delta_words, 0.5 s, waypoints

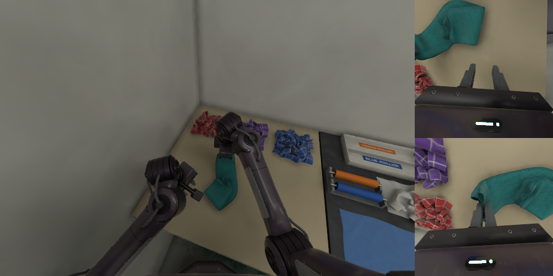R 74 575 418, 4 98 21, -12 21 -97, 5. L -67 570 267, 19 95 23, -63 30 -71, 34. Base. Head 0 49. Camera 1466, 0 75 66, 100 0 0

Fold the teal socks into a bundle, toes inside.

R left 10 up 2 near 56 tipaway 2 cw 4 tipleft 1 open 1 L near 1 B500500500
